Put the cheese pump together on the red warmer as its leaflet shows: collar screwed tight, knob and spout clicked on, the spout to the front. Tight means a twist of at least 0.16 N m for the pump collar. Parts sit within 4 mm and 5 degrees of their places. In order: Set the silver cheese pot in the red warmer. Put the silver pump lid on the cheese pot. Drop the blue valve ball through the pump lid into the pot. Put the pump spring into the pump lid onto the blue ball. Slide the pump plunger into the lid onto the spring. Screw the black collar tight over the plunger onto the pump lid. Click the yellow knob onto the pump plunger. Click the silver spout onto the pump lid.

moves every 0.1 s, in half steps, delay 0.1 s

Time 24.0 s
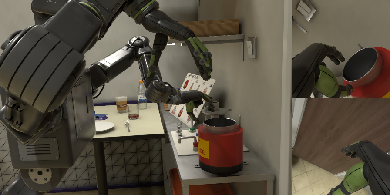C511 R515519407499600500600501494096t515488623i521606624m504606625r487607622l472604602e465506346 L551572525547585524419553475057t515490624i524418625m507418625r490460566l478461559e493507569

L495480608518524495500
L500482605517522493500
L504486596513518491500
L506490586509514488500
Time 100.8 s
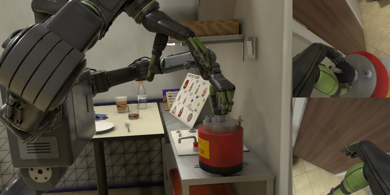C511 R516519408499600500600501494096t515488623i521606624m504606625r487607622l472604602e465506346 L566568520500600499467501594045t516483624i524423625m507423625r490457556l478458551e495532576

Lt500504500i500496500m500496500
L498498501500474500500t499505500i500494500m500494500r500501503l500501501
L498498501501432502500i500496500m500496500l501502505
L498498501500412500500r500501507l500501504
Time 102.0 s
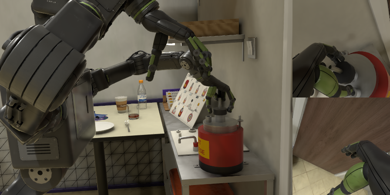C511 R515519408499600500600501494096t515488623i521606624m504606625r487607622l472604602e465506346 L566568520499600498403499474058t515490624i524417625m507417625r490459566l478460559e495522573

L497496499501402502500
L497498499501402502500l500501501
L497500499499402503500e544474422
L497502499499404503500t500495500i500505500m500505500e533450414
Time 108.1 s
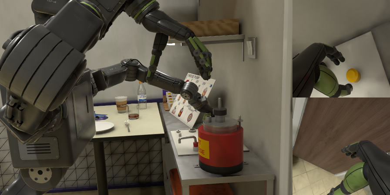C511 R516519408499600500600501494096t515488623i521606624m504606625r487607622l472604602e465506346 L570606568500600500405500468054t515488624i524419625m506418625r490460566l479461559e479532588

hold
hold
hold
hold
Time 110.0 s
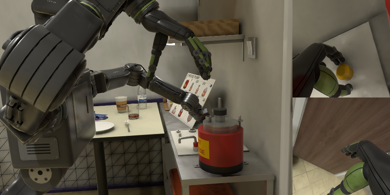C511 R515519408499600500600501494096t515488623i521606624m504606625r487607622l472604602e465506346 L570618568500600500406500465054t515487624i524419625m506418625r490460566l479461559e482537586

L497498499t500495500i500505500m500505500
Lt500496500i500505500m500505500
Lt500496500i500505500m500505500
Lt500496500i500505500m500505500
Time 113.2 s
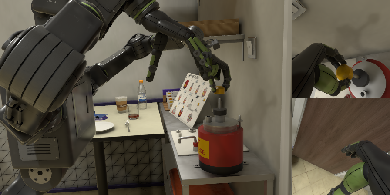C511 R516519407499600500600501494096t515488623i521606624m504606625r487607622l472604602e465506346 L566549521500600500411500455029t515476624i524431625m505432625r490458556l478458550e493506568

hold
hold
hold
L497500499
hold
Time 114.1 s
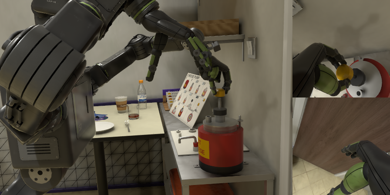C511 R515519407499600500600501494096t515488623i521606624m504606625r487607622l472604602e465506346 L566551520500600499411500455029t515476624i524431625m505432625r490458556l478458550e493507568

L498508501
L497508499
L497508499
L498506501
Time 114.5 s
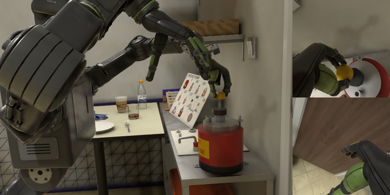C511 R515519408499600500600501494096t515488623i521606624m504606625r487607622l472604602e465506346 L566553520501600499411500455029t515476624i524431625m505432625r490458556l478458550e494508569

L498504501
hold
hold
hold
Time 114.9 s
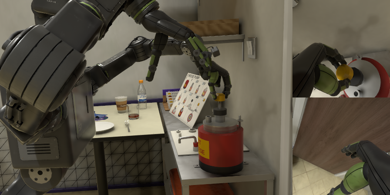C511 R515519408499600500600501494096t515488623i521606624m504606625r487607622l472604602e465506346 L566555520501600499411500455029t515476624i524431625m505432625r490458556l478458550e494509569

hold
hold
L496498502
hold
Lt503461484i496524492
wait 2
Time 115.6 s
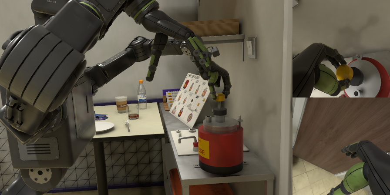C511 R515519408499600500600501494096t515488623i521606624m504606625r487607622l472604602e465506346 L566555520501600499411500455029t515476624i523431626m505432625r490458556l478458550e494509569

L497504499t504455478i497527490m500523490
L498512501t505453477i497528489m500523489
L498516501m501524489
L498522501
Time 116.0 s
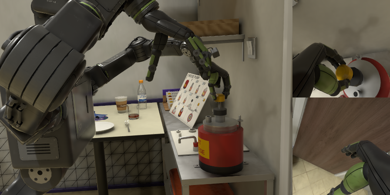C511 R515519407499600500600501494096t515488623i521606624m504606625r487607622l472604602e465506346 L566555520502600498411501455029t515476624i521431626m504432625r490458556l478458550e494509569

L498528501m499523490
L498532501t505452476m496522490
Lt507452476i500527490m497524489
L497530504
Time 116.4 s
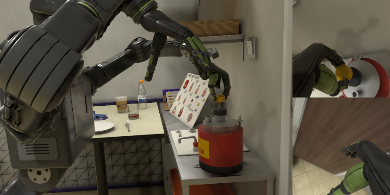C511 R515519407500600500600500494096t515488623i521606624m504606625r487607622l472604602e465506346 L566556519503600498411502455029t513476624i520432625m505432624r490458556l478458550e494510569

hold
hold
L499528503i492524491m503522490
L499530503
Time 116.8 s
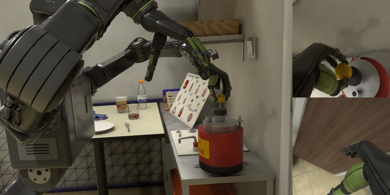C511 R515519407500600500600500494096t515488623i521606624m504606625r487607622l472604602e465506346 L566557520503600498411502455024t515473623i528433625m502434624r490458556l478458550e494510569

hold
hold
L500522504
L500514504
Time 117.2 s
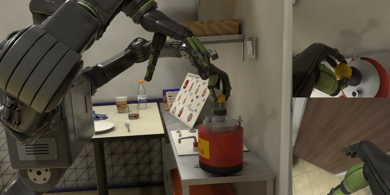C511 R515519407500600500600500494096t515488623i521606624m504606625r487607622l472604602e465506346 L566557520503600499411502455025t514472623i526431626m501434624r490458556l478458550e494510570

L499506503
L499500503t505466485i496520493m504518492e499492498
L499500503t501488497i499507498m502506498
Lt499501500i500499500m499499500
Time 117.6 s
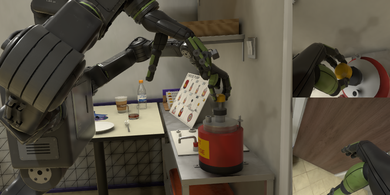C511 R515519407499600500600501494096t515488623i521606624m504606625r487607622l472604602e465506346 L566556520502600499411501455026t515473623i526431626m502433625r490458556l478458550e494509569

Lt499503500i499497500m498497500
Lt499504500i499495500m499495500
Lt500513500i499487500m500485500r500500503l500502504
Li499490500m503488501r500501504l500501503
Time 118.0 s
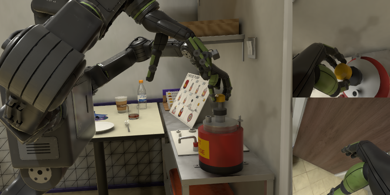C511 R516519407499600500600501494096t515488623i521606624m504606625r487607622l472604602e465506346 L566557520501600499411500455035t514478623i526426626m500429625r490458556l478458551e494509569

Lt501507501i499495500m505494501r500500505l501502505
Li499501500m504500500r500501505
Lm503501500r500500503l500500502
L498494501r500500502l500500502
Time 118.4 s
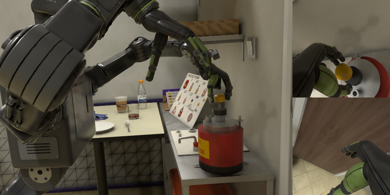C511 R515519408499600500600501494096t515488623i521606624m504606625r487607622l472604602e465506346 L566557520501600499411500455053t515487624i524419626m505420625r490459563l479461556e494509569

L498480501m501500500r500500502
L498464501t500494500i499506500m501506500r500501503l501501503
L493460508499496498500t500488500i499513500m500512500
L486466521499490498500t500488500m500511500r500501501
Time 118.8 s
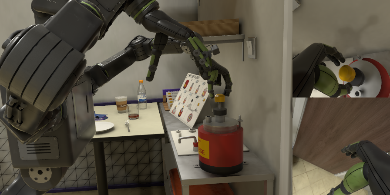C511 R515519408499600500600501494096t515488623i521606624m504606625r487607622l472604602e465506346 L566552520501600498411500454046t515484624i524423626m506423626r490459566l479461559e493508569

L472480545500482500500t500496500
L459494568499476498500t500497500
L456518578499472498500t500497499i500503499m500503499e456512544
L456540578499470498500t501489497i500506498m500506498r500500498l500499498e459522543
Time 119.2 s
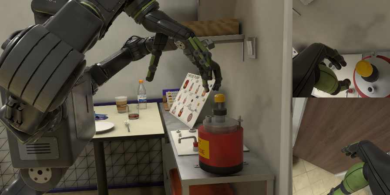C511 R515519407499600500600501494096t515488623i521606624m504606625r487607622l472604602e465506346 L560549531503600498419501442028t515476625i523433626m506432626r490460566l479461560e488508574

L461560567499468498500t500499500i500499500m500499500r499500500l500499500
L469578556499468498500m500498501r500500501l500500501
L475588546500468500500r500500501
L477590537500468500500
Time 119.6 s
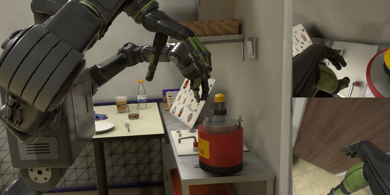C511 R515519408499600500600501494096t515488623i521606624m504606625r487607622l472604602e465506346 L553564546505600498435502424025t515473624i523433625m506433625r490460566l479461560e481515583

L479592532499468498500e503526505
L480594531499468498500
L483592527499468498500
L483586523499470498500
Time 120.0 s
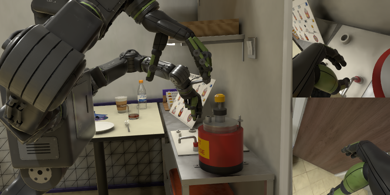C511 R515519408499600500600501494096t515488623i521606624m504606625r487607622l472604602e465506346 L549585553506600498456501410026t515474624i523432625m506433626r490460566l479461560e481522585

L489564513501478497500
L496542505501486497500
L497520499
L497504499500498500500
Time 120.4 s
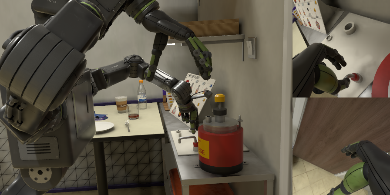C511 R516519408499600500600501494096t515488623i521606624m504606625r487607622l472604602e465506346 L547599556508600499470502405026t515474624i523432625m506433626r490460566l479461560e484528584

hold
hold
L501510497498500501500
L501522497e510500493
L499532498
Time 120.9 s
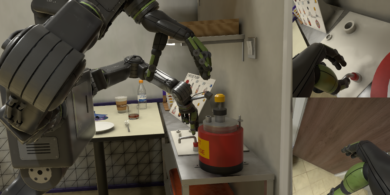C511 R515519408499600500600501494096t515488623i521606624m504606625r487607622l472604602e465506346 L547600556507600499470501405026t515474624i523432625m506433626r490460566l479461560e485528584

L499534498
L499532498
L500524500
L498512501
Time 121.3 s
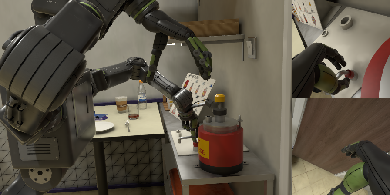C511 R516519408499600500600501494096t515488623i521606624m504606625r487607622l472604602e465506346 L548607555507600499470501405026t515474624i523432625m506433626r490460566l479461560e487530582

hold
hold
Lt500495500i500505500m500506500
hold
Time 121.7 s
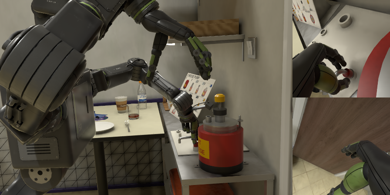C511 R515519408499600500600501494096t515488623i521606624m504606625r487607622l472604602e465506346 L548609555507600499470501405026t515474624i523433625m506433626r490460566l479461560e487531582

Lt500495500i500505500m500506500
Lt500496500i500505500m500506500
Lt500496500i500505500m500506500
Lt500496500i500506500m500506500
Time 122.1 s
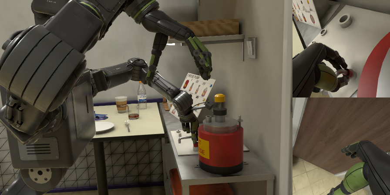C511 R515519408499600500600501494096t515488623i521606624m504606625r487607622l472604602e465506346 L548609555507600499470501405011t515467624i523440626m506442626r490460566l479461560e487531582

Lt500496500i500506500m500506500
Lt500496500i500506500m500505500
Lt500498499i500502499m500502499
Lt501493498i499503498m500502498r500500499l500500499
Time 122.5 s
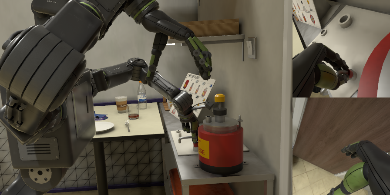C511 R515519408499600500600501494096t515488623i521606624m504606625r487607622l472604602e465506346 L548609556507600499470501405004t515465625i524445626m506447626r490460566l479461560e487531582

Lt501489496i499504498m500504497r500500497l501500497
Lt501488496i499505498
L499494498i499507497m499506497r500500497l501499497
L499480498r500500497l501500497
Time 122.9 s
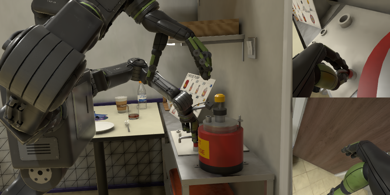C511 R515519408499600500600501494096t515488623i521606624m504606625r487607622l472604602e465506346 L548609556507600499470501405002t515463624i524444626m507447625r490460563l479461557e487531582

L497460499m499505498r500500497l501500498
L496440500m500502499r500500497l500500498
L496422497501498502500
L500408488502498504500i498508498r500499497l500500498e499462494
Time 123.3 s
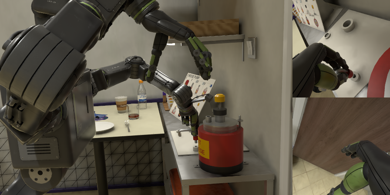C511 R515519408499600500600501494096t515488623i521606624m504606625r487607622l472604602e465506346 L547597555507600499471501404000t515462624i525444625m506450624r490460560l479460554e485527583

L504400478504498503500e508454485
L508398468504496503500r500499498l500499498
L509400463504496503500
L514402454504498503500
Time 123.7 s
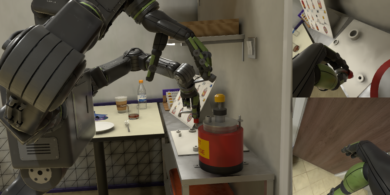C511 R516519408499600500600501494096t515488623i521606624m504606625r487607622l472604602e465506346 L549578550505600501473502404000t515462623i525445626m506450624r490459557l479460552e486520581

L515410444504498503500t502491497i497508496r499499499l500499499e531442449
L515424431505498504500e533430434
L515438419504498503500e536430419
L516462412504496503500i498509497m500501500r500499499l500499500e537446414
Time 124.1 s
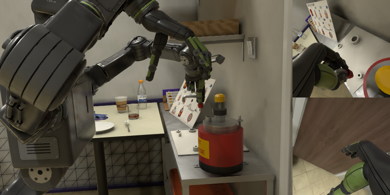C511 R515519408499600500600501494096t515488623i521606624m504606625r487607622l472604602e465506346 L552560537502600504474505404000t515462624i524444625m506450624r490458556l478459551e493508570

L514486413e535458413
L509506436e525478434
L505512463500500500500
L500510487501500502500
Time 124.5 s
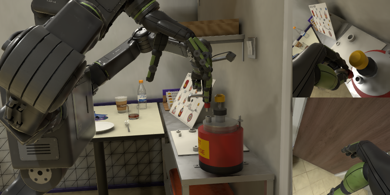C511 R516519407499600500600501493096t515488623i521606624m504606625r487607622l472604602e465506346 L555558521501600506475506403000t515462623i524444626m506449625r490457556l478458551e499498552

L499502498500500500500
L498500501
hold
hold
hold
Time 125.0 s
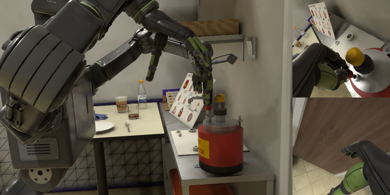C511 R515519407499600500600501494096t515488623i521606624m504606625r487607622l472604602e465506346 L555559520501600507475507403000t515462623i524444626m506449625r490457556l478458551e501499550

L496498502500494500500t503491497i497510496
L496498502501490497500
L498498501500488496500
L498498501500486496500i498509497
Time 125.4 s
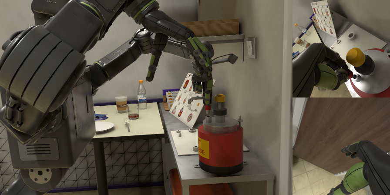C511 R515519407499600500600501494096t515488623i521606624m504606625r487607622l472604602e465506346 L555559520502600507480507402000t515462624i524444626m506450625r490457556l478458551e501499550

L498498501499488498500
L498498501500492500500
Li498511496m500499500
hold
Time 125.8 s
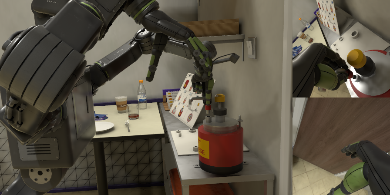C511 R515519407499600500600501494096t515488623i521606624m504606625r487607622l472604602e465506346 L555560520503600507488507401000t515462624i524444626m506450625r490457556l478458551e502499548

hold
L497498499501508497500t502492498i497509497
L497500499500514496500t502494499i498507497
L496504500500512496500i498508497
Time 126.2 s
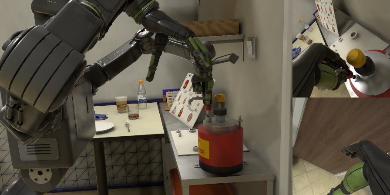C511 R515519407499600500600501494096t515488623i521606624m504606625r487607622l472604602e465506346 L555560519504600507483508402001t515462624i524444626m506449624r490457556l478458551e501499549

L496506502500508496500
L498508501
L498508501
L498510501
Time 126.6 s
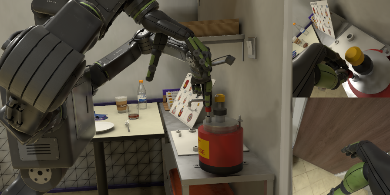C511 R515519407499600500600501494096t515488623i521606624m504606625r487607622l472604602e465506346 L555561519507600507480508402001t515462624i524444626m506449624r490457556l478458551e501500551

L498510501
L498508501
L498506501
hold
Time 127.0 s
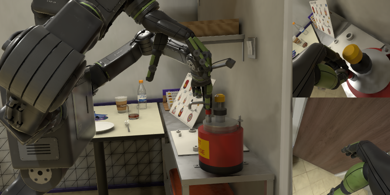C511 R515519407499600500600501494096t515488623i521606624m504606625r487607622l472604602e465506346 L555564519507600507480508402001t515462624i524444626m506449624r490457556l478458551e502501551

hold
hold
L496502502497496499500
L497508504496494500500
L497512504496494500500
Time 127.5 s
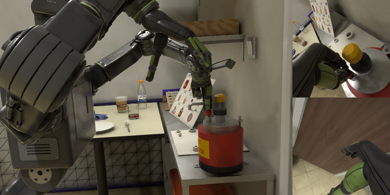C511 R515519407499600500600501494096t515488623i521606624m504606625r487607622l472604602e465506346 L554565519507600506481507402001t515462624i524444626m506449624r490457556l478458551e502501551

L497512504497496499500
L496512502497498499500
L496516502t503492497
L496518502t503491497
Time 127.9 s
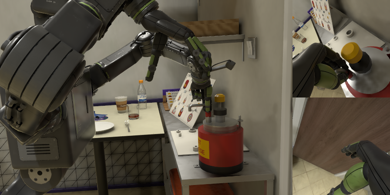C511 R515519407499600500600501494096t515488623i521606624m504606625r487607622l472604602e465506346 L554566520508600504484505401000t515462624i524444626m506449624r490457556l478458551e502503552

Lt503490497i498509497
Lt501490497i498506498m500504499
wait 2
L496520502
L496526502e505504497
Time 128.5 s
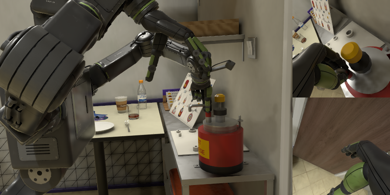C511 R515519407499600500600501494096t515488623i521606624m504606625r487607622l472604602e465506346 L555567520508600504484505401000t515462624i524444626m506451624r490457556l478458551e502503552

L496532502
L496536502
L496538502
L496536502
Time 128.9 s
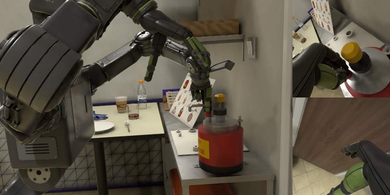C511 R515519407500600500600500494096t515488623i521606624m504606625r487607622l472604602e465506346 L555567520509599504484506401000t515462624i524445626m506451624r490457556l478458551e502502551

L496526502
L498516501
L499508503
L496502502
L496498502
